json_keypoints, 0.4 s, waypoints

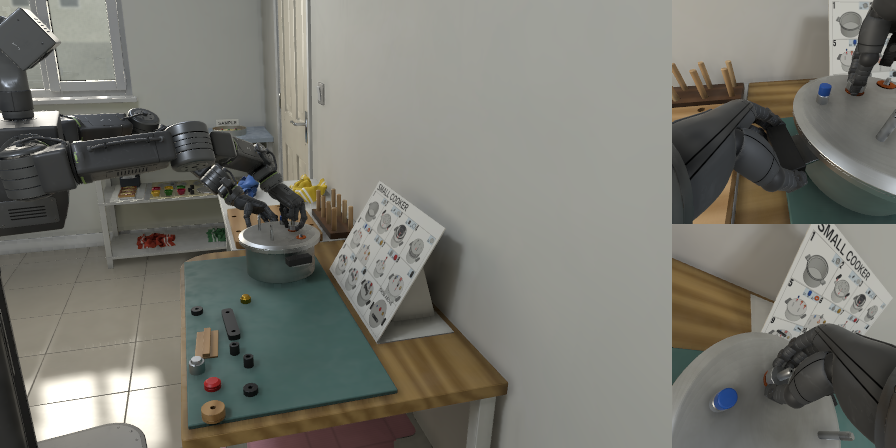R 662 -71 134, 0 1 -100, 72 -69 0, 20, tips 14 22 105, 20 54 106, 5 55 106, -8 34 52, -18 33 47. L 611 54 90, 0 -64 -77, -100 -1 1, 60, tips 13 -10 104, 18 -82 105, 3 -83 105, -10 -79 102, -23 -79 90. Base. Camera 185 -1386 624, 40 86 -33, 91 -42 0
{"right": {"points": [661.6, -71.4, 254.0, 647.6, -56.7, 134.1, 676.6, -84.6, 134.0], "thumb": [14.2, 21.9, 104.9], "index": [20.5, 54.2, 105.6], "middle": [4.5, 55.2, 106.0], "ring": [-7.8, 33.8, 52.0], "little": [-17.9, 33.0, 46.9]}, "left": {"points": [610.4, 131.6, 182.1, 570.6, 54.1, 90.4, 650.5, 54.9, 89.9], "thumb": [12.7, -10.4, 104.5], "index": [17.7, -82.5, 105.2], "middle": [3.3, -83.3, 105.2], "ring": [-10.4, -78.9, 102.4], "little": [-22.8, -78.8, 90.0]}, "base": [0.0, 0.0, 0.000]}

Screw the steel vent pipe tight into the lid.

{"right": {"points": [663.9, -71.8, 261.0, 631.4, -73.7, 141.1, 695.7, -69.5, 140.9], "thumb": [13.5, 10.4, 104.0], "index": [20.0, 67.8, 104.7], "middle": [5.0, 67.9, 104.5], "ring": [-7.8, 33.8, 53.5], "little": [-17.9, 33.0, 48.1]}, "left": {"points": [609.9, 131.1, 182.7, 577.2, 53.7, 90.9, 643.1, 54.3, 90.6], "thumb": [12.7, -14.8, 104.5], "index": [17.3, -77.9, 106.2], "middle": [3.3, -84.3, 105.3], "ring": [-10.2, -80.1, 102.3], "little": [-22.7, -78.9, 89.9]}, "base": [-0.1, 0.2, 0.000]}
